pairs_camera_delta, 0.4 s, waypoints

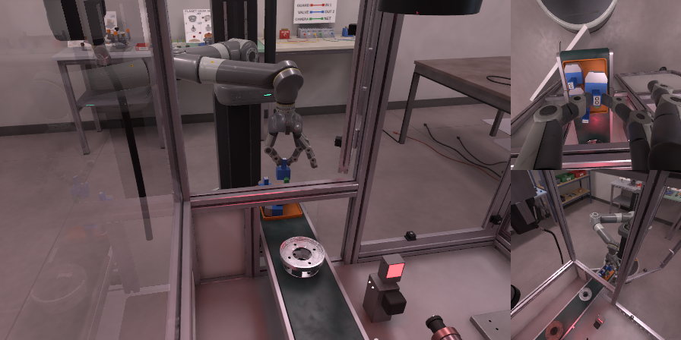R 97 -34 1165, 1 87 49, 100 -3 3, 9, tips 0 -16 175, 30 97 175, 0 16 177, -30 97 175. Base. Camera 695, -1 -87 -50

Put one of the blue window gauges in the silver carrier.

position x=-3 y=-41 z=-61 rotation rx=-0.4 ry=+28.7 rz=+17.2 grip=-9 thumb thumb_x=+0 thumb_y=+26 thumb_z=-14 index index_x=+0 index_y=-3 index_z=+2 middle middle_x=+0 middle_y=-41 middle_z=-25 ring ring_x=+0 ring_y=-3 ring_z=+2 | base forward=+0 left=+0 turn_left=+0.0
